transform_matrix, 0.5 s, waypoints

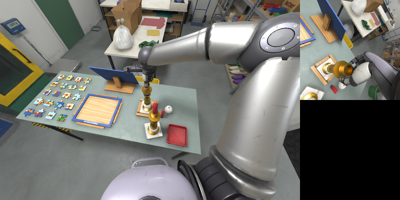R 490 -24 263, -28 4 -96, 95 -14 -28, 26, tips 13 13 104, 12 66 105, 5 37 62, -8 34 56. Base. Head -5 57. Camera 121 -8 680, 55 -5 -83, -9 -100 0
matrix: 0.149 0.948 -0.282 0.490 0.989 -0.143 0.042 -0.024 0.000 -0.285 -0.959 0.263; gripper: 0.026; thumb: 0.013 0.013 0.104; index: 0.012 0.066 0.105; middle: 0.005 0.037 0.062; ring: -0.008 0.034 0.056
base: 0.000 0.000 0.000
head: -0.091 0.987

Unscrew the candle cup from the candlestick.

matrix: 0.996 0.092 -0.023 0.490 0.095 -0.957 0.273 -0.025 0.003 -0.274 -0.962 0.263; thumb: 0.013 0.014 0.104; middle: 0.005 0.036 0.062; ring: -0.008 0.034 0.055
base: 0.001 0.000 0.001
head: -0.089 0.985
